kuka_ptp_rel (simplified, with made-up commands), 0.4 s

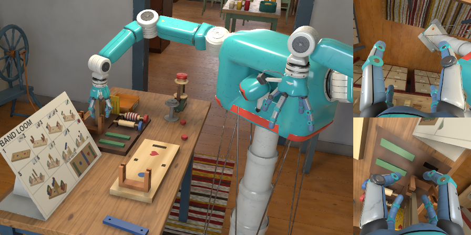R joints 62 86 -86 85 100 -62 86, 426 -539 144, 1 -1 -100, 24 -97 1, 62, tips 0 -38 123, 38 0 123, 0 38 123, -38 0 123. L joints 96 75 -60 118 -62 103 -21, 349 270 434, 0 0 -100, 0 -100 0, 126, tips 0 73 123, 73 0 123, 0 -73 123, -73 0 123. Torso joints 546. Base. Camera 1258 754 915, -63 -63 -46, -73 68 6

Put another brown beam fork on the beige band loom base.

R: PTP_REL {A1 -3.38, A2 -2.13, A3 0.86, A4 -13.16, A5 5.50, A6 -0.23, A7 8.15}
R: GRIP(61.9)
